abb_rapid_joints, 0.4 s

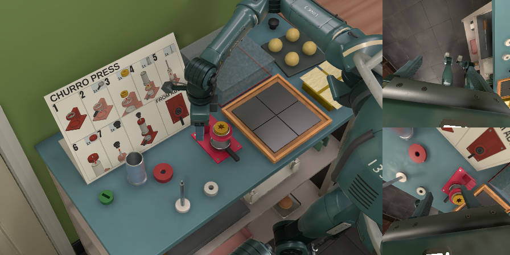R joints 93 63 -103 112 -92 80 -125, 417 -285 142, -1 0 -100, -11 -99 0, 68. L joints -40 132 44 119 -64 72 -126, 387 228 263, 0 0 -100, 0 -100 0, 110. Torso joints 426. Base. Camera 497 507 1242, -4 -58 -81, -100 8 0
T_ROB_R: MoveAbsJ [92.7,62.5,-102.8,111.6,-92.4,80.3,-124.6], vmax, fine, tool0;
T_ROB_R: g_MoveTo 67.9;
T_ROB_L: MoveAbsJ [-40.2,132.3,43.7,119.1,-64.4,71.5,-126.0], vmax, fine, tool0;
T_ROB_L: g_MoveTo 110.0;
Set_torso [425.5];
Set_base [0.0,0.0,0.0];

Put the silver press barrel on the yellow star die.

T_ROB_R: MoveAbsJ [91.9,45.4,-100.8,88.6,-88.5,80.9,-138.8], vmax, fine, tool0;
T_ROB_L: MoveAbsJ [-40.4,132.3,43.6,119.2,-64.6,71.3,-125.9], vmax, fine, tool0;
Set_torso [427.3];
Set_base [-0.1,0.0,0.0];
